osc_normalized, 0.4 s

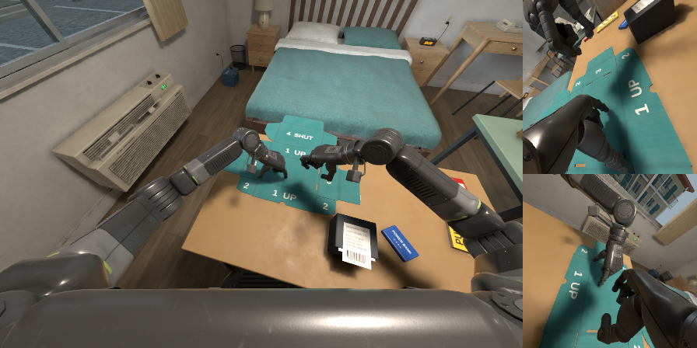R 416 -183 921, 3 5 -100, 59 80 6, 27, tips 16 18 107, 16 76 108, 6 44 75, -10 40 66, -21 39 59. L 475 -50 817, 1 3 -100, -2 100 3, 68, tips 15 12 123, 15 -99 125, 6 -44 75, -10 -40 66, -21 -39 60. Base. Head 0 54. Camera 73 -2 1410, 57 0 -82, 0 -100 0

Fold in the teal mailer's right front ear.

[-0.021, 0.006, -0.368, 0.039, -0.027, 0.315, 0.43, 0.000, 0.000, 0.000, 0.000, 0.000, 0.000, 0.000, 0.000, 0.000, 0.000, 0.000, 0.000, 0.000, 0.000, 0.000, -0.042, 0.340, -0.001, 0.005, 0.011, 0.230, -0.33, 0.000, 0.000, 0.000, 0.000, 0.000, 0.000, 0.000, 0.000, 0.000, 0.000, 0.000, 0.000, 0.000, 0.000, 0.000, 0.000, 0.000, 0.000, 0.000, 0.000]
